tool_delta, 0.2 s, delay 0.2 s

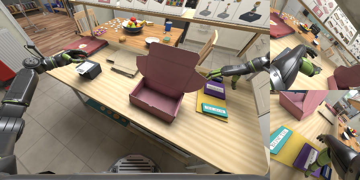R 478 424 394, -1 100 1, -90 -1 43, 96, tips 16 -23 117, 21 116 117, 4 117 118, -12 116 116, -27 112 97. L -283 318 501, 98 17 -2, -2 0 -100, 42, tips 15 -18 124, 24 -75 125, 6 -76 125, -10 -40 66, -22 -39 59. Base. Head 0 50. Camera 1303, 0 77 64, 100 0 0

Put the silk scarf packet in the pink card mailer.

R478493516500500501500t499496498i500503498m500504498r500505496l499506496 L500500500t500500500i500501500r499501500l500500500 B500500500
